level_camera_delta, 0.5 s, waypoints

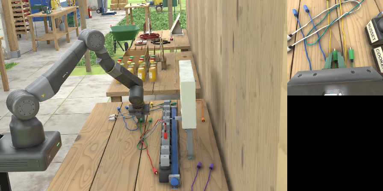R -65 775 1963, 5 82 57, 100 0 -10, 15. Base. Camera 794, -2 31 95, 100 7 0

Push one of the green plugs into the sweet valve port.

R500451499500501499486 B500500500
